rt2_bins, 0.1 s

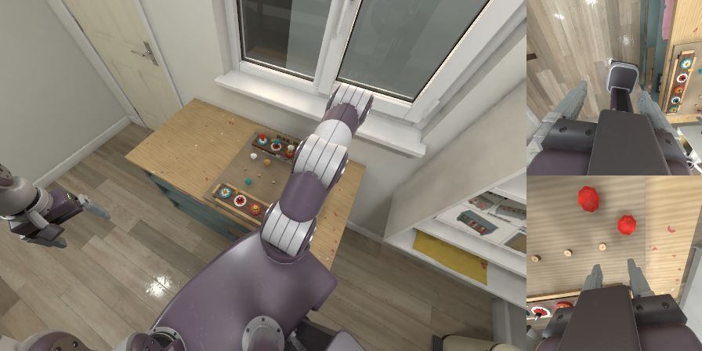R 147 -477 101, 0 0 -100, -95 -31 0, 47. L 415 176 413, 0 0 -100, 0 -100 0, 94. Base. Head -43 57. Camera -8 -49 901, 40 -37 -84, -68 -73 0

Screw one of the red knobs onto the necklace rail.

0 124 113 125 128 128 128 128 128 128 128 128 128 128 0 128 128 128 128 128
